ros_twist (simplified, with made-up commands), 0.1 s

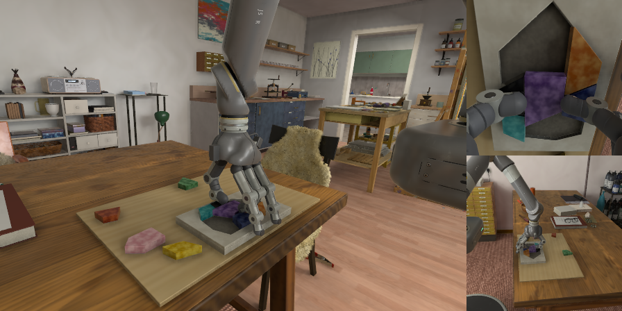R 445 192 800, -4 0 -100, -99 -13 4, 37, tips 0 -31 158, 30 97 175, 0 29 160, -30 97 175. Camera 42 543 1070, 73 -63 -27, -64 -77 4

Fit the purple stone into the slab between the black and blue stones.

twist: {linear: {x: 0.000, y: 0.000, z: 0.000}, angular: {x: 0.00, y: 0.00, z: 0.00}}
gripper: {position: 0.022}
thumb: {thumb_x: 0.000, thumb_y: -0.018, thumb_z: 0.013}
index: {index_x: 0.000, index_y: 0.000, index_z: 0.000}
middle: {middle_x: 0.000, middle_y: 0.021, middle_z: 0.015}
ring: {ring_x: 0.000, ring_y: 0.000, ring_z: 0.000}
